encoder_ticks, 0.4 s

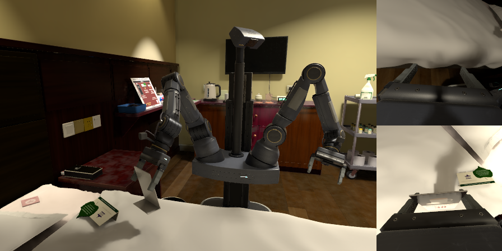R joints -3 35 2 88 -65 42 74, 628 -270 189, 51 -29 -81, -50 -87 0, 100. L joints 83 6 -1 132 58 58 45, 247 400 132, 72 -29 -63, -16 -95 26, 110. Torso joints 268. Base. Camera 1315 108 559, -94 -28 -21, -29 96 -1
2017,2447,2076,3051,1310,2529,2885,100,2987,2117,2032,3550,2708,2710,2560,110,268,0,0,2048

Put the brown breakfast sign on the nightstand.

2057,2368,2041,3140,1299,2492,2903,96,2987,2117,2032,3550,2708,2710,2560,110,268,0,0,2048
